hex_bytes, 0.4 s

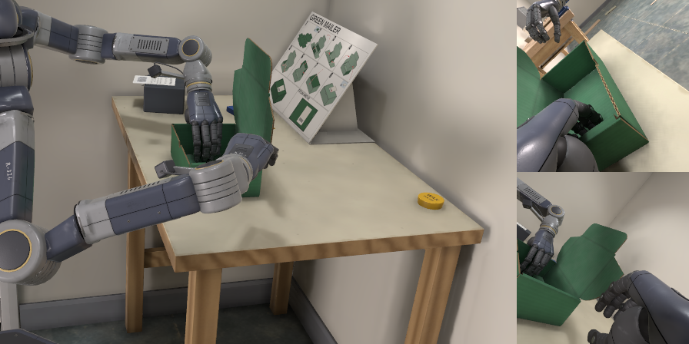R 25 476 1094, 22 71 67, 17 -70 69, 24, tips 15 27 125, 21 66 125, 4 66 125, -13 67 122, -28 69 109. L -92 573 1414, 2 100 -4, -30 4 95, 62, tips 15 -8 124, 21 -84 126, 4 -86 125, -12 -86 122, -27 -85 110. Base. Camera 1389, 4 40 92, 100 -9 0

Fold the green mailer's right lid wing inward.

6169979DA6146CB989C058008008008008008008008008008008008008008008008008008008008008005AF8008008007FF7F17FB7FF813807800800800800800800800800800
